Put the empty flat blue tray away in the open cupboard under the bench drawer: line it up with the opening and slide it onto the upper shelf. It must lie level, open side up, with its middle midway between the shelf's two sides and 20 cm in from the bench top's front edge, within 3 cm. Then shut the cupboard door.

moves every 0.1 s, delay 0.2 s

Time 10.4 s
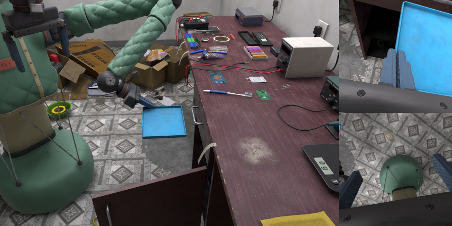C536 R418571401500600500433500426110e307536346 L480663482581559505505500400002e497567570

L503556508e507533486
L504555506e506533484
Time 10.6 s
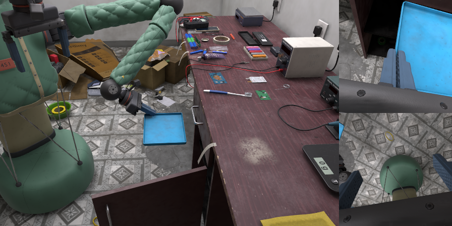C536 R418571401500600500433500426110e307536346 L481674484581559504505501400002e498573569

L504553505e505532483
L504554505
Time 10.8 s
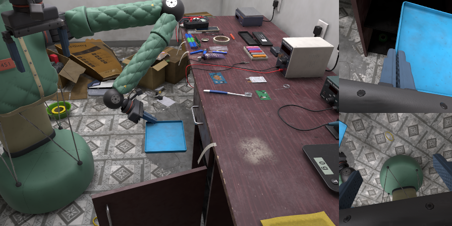C536 R418571401500600500433500426110e307536346 L482686485581559504504501400002e499580566

Re504503499 L505554506e502549501
L508552506e499560518
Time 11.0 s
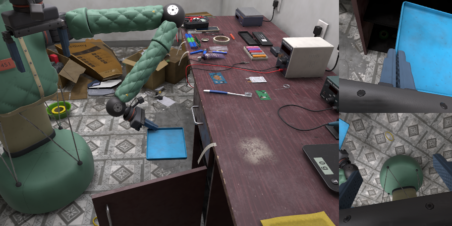C536 R418571401500600500433500426110e307536346 L483698486581559504504501400002e500586563

L515546507e495560533
L521540508e491555537
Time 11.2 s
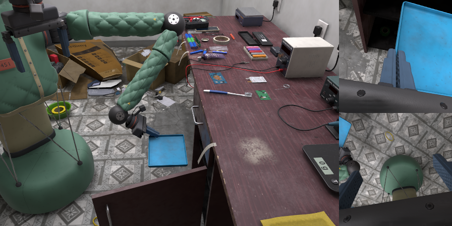C536 R418571401500600500433500426110e307536346 L485709487581559504505501400002e501595562

L521528507e491540533
L517517505e492528523
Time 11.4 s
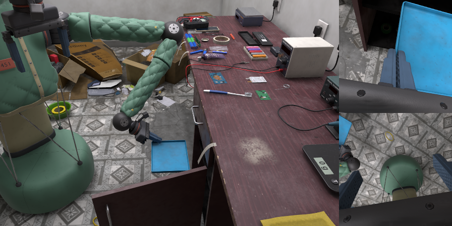C536 R418571401500600500433500426110e307536346 L488719489581559504505501400002e500608568

L510506502e496513512
Le498507504
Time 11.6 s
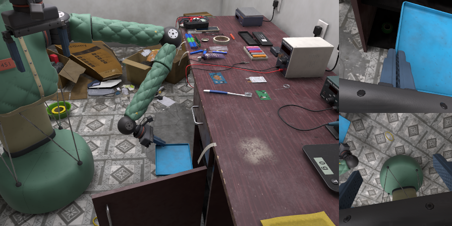C536 R418571401500600500433500426110e307536346 L492725490581559504504501400002e498617575

hold
hold
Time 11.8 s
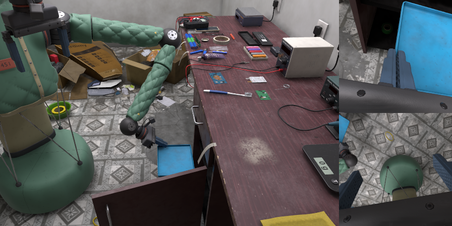C536 R418571401500600500433500426110e307536346 L494726491581559504504501400002e497620579

hold
L499498500499500499500
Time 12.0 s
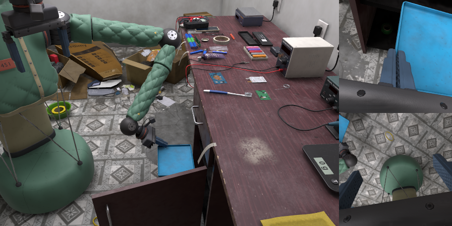C536 R418571401500600500433500426110e307536346 L494726491581559504504501400002e497620579

Le499505501
Le496512508
Le494517514
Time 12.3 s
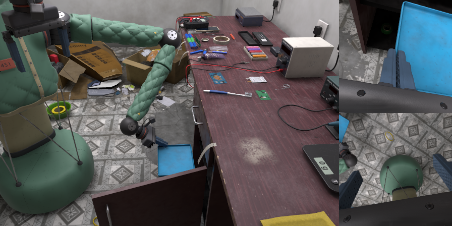C536 R418571401500600500433500426110e307536346 L494726491581559504504500400002e497620579

L500498500e493519516
Le492521515
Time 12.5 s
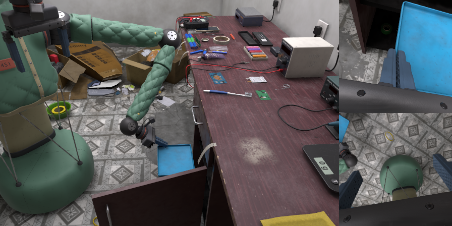C536 R418571401500600500433500426110e307536346 L494726491581559504504500400002e496622581

Le492520514
Le491520514
